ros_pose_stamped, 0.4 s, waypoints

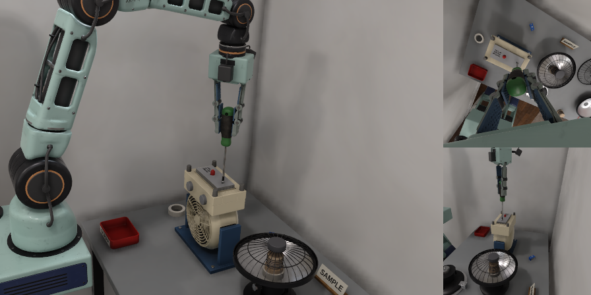R 491 58 391, 2 1 -100, 67 -74 0, 30. Base. Camera -111 -945 841, 47 79 -40, 87 -48 7
pose: {position: {x: 0.4911, y: 0.0577, z: 0.3906}, orientation: {x: -0.933, y: -0.360, z: -0.010, w: 0.003}}
gripper: {position: 0.0302}
base: {forward: 0.0000, left: 0.0000, turn_left: 0.000}

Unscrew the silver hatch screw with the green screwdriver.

pose: {position: {x: 0.4904, y: 0.0570, z: 0.3866}, orientation: {x: -0.671, y: -0.741, z: -0.006, w: 0.009}}
gripper: {position: 0.0212}
base: {forward: -0.0001, left: 0.0000, turn_left: 0.000}
